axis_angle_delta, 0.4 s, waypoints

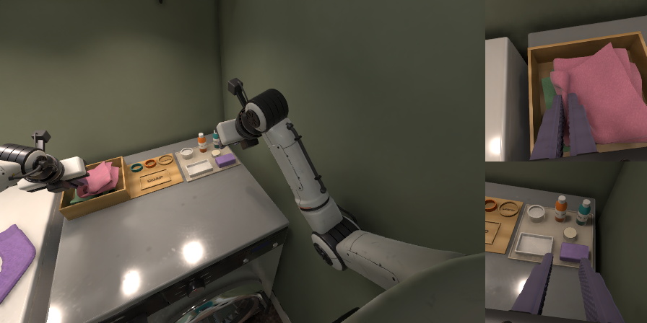R 610 -230 177, 71 0 -70, 1 -100 0, 36. L 780 218 51, 58 0 -81, 1 -100 1, 8. Head -27 40. Camera 145 -39 523, 68 -35 -64, -46 -89 0

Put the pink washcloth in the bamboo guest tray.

right position: 0.1 0.0 0.0
left position: -0.1 0.0 -0.5; rotation: 0.75 0.65 -0.08 0.5; gripper: 3.2
head: 0.1 -0.1
